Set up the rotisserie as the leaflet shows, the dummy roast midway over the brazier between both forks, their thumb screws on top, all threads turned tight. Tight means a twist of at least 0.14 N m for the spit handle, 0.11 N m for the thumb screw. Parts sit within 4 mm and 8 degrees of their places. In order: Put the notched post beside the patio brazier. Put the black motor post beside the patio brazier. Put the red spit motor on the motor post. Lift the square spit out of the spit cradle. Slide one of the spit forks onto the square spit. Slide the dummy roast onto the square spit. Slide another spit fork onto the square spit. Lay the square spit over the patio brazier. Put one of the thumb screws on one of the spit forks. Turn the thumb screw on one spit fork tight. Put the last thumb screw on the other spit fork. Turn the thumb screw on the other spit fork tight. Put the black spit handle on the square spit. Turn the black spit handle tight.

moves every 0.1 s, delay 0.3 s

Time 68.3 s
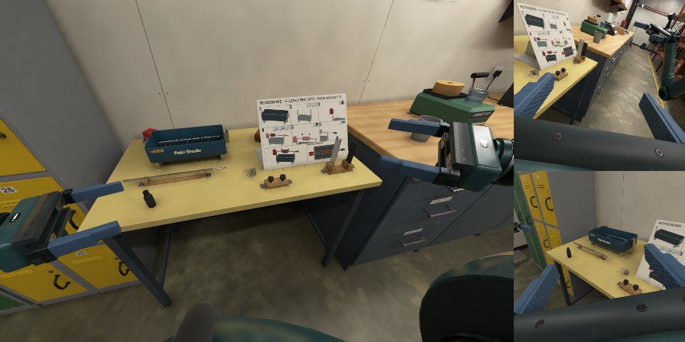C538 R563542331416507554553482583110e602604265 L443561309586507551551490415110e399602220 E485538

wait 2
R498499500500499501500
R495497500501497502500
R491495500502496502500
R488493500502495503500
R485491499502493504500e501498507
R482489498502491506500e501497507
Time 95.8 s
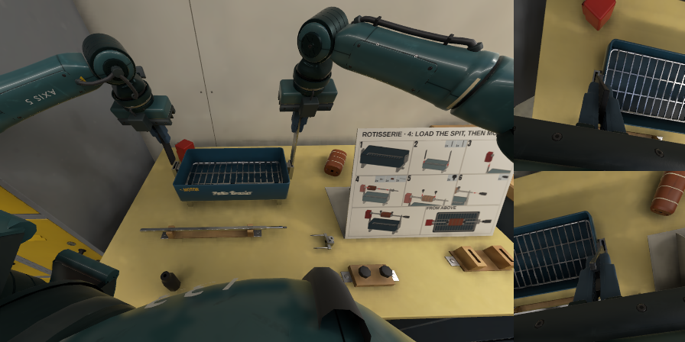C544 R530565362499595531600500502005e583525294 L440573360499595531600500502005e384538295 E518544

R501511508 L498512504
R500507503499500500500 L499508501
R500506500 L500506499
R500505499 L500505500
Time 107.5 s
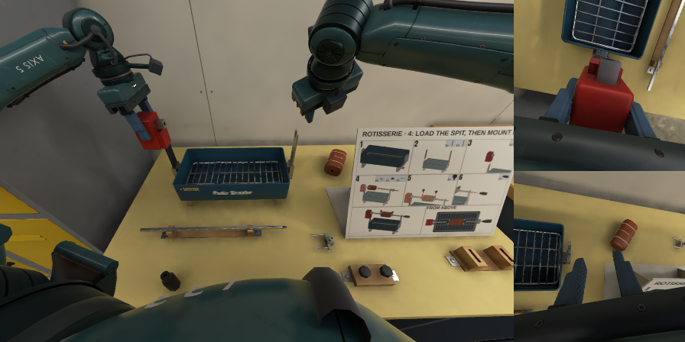C544 R540552358518581556590464523035e593514287 L433567360514599501504501400052e387535299 E518544

hold
L500506500
L500514500
L500517500
L500516499
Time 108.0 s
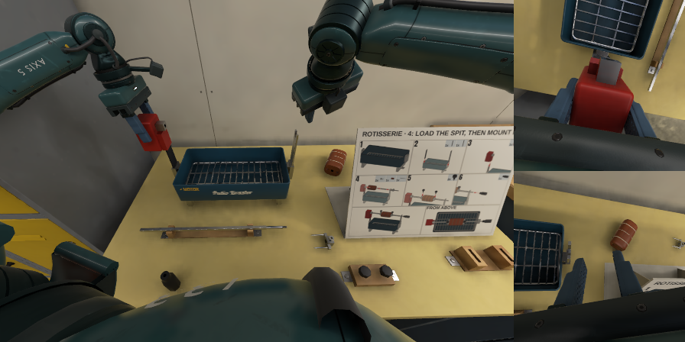C544 R540552358518581556590464523035e593514287 L433568360514599501504501400052e386535298 E518544

L500512499
L500508500
L500504500
hold
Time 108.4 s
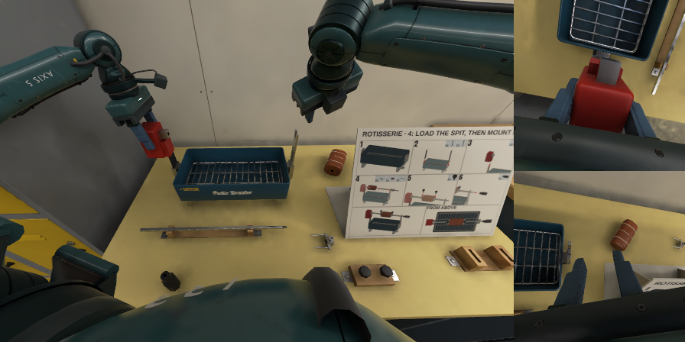C544 R540552358518581556590464523035e593514287 L433574360514599501504501400052e386537297 E518544

hold
L500502500499500500520
hold
L500501500500500501500
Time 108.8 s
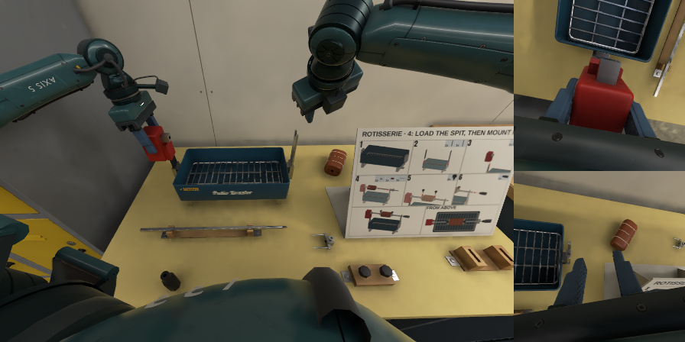C544 R540552358518581556590464523035e593514287 L433577360515599502504501400052e385537297 E518544

hold
L500497500
L498486500
L496473500
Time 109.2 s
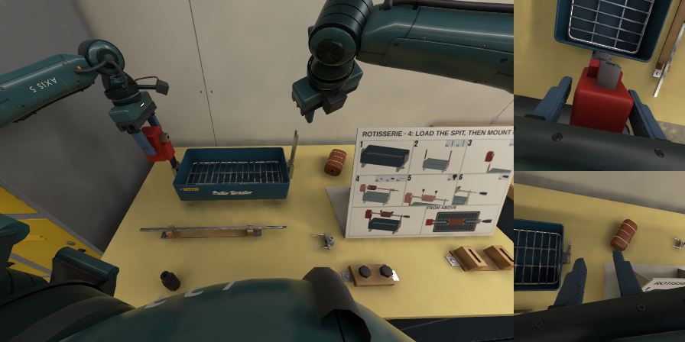C544 R540552358518581556590464523035e593514287 L433578360515599501504500400069e385537297 E518544

L495466500
L495467500
L497480500
hold
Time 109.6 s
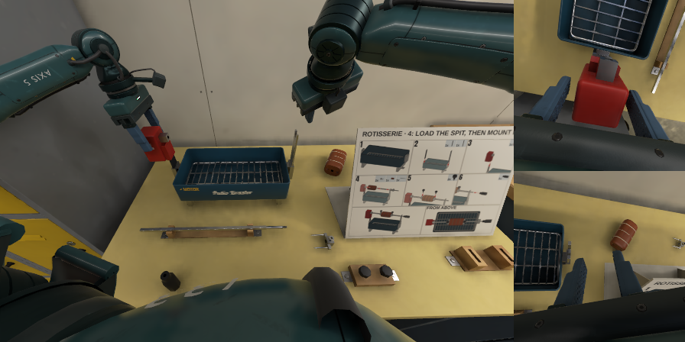C544 R540552358518581556590464523035e593514287 L432572360514599501504501400072e386536297 E518544

L500500500
hold
hold
R500496500e501495500 L500496500e500493499
